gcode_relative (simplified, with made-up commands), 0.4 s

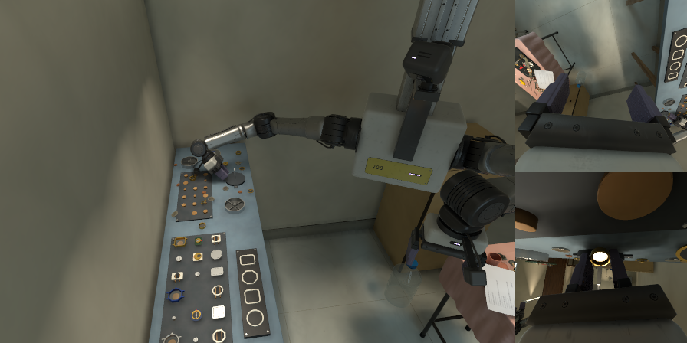R 53 -710 26, -7 66 -75, -92 -33 -20, 29. L 580 61 386, 0 0 -100, 0 -100 0, 94. Camera 1078 -129 914, -74 -30 -60, -36 93 -1

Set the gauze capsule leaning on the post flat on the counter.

T1 G91 G1 X0.4 Y-2.0 Z7.5 A-0.5 B0.1 C0.0 S26.0
